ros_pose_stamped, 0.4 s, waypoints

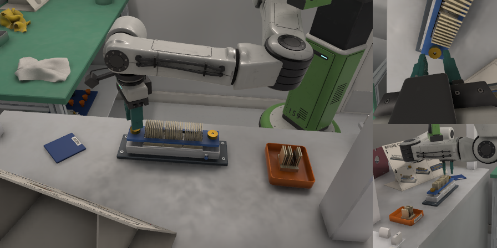R 822 81 106, 0 0 -100, 8 100 0, 33. Base. Camera 1037 653 608, -42 -64 -65, -85 52 4
pose: {position: {x: 0.8222, y: 0.0807, z: 0.1061}, orientation: {x: 0.039, y: 0.999, z: -0.001, w: 0.000}}
gripper: {position: 0.0326}
base: {forward: 0.0000, left: 0.0000, turn_left: 0.000}

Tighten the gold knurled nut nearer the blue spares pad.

pose: {position: {x: 0.8224, y: 0.0806, z: 0.1137}, orientation: {x: -0.299, y: 0.954, z: -0.001, w: 0.001}}
